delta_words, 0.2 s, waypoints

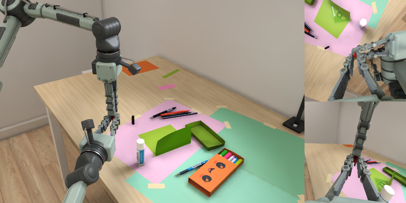R -117 455 667, 16 0 99, 99 0 -16, 11. L -117 421 676, 0 100 0, -16 0 -99, 10. Camera 589, 1 51 86, 100 -1 0

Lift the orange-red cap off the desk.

R left 1 tipaway 0 close 11 L right 0 open 10
